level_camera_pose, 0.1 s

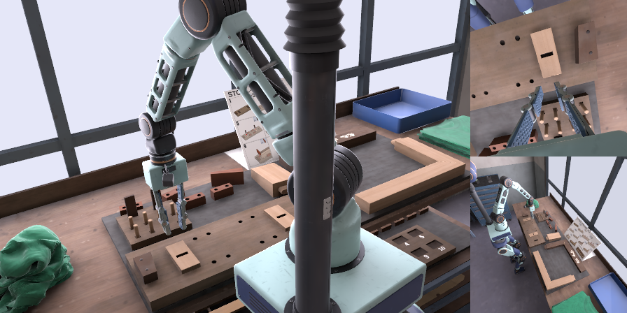R -205 634 946, 1 100 -3, -87 0 -49, 31. Base. Camera 731, -3 43 90, 100 7 0
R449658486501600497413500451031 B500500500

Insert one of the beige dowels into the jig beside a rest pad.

R448657501501600499413501451026
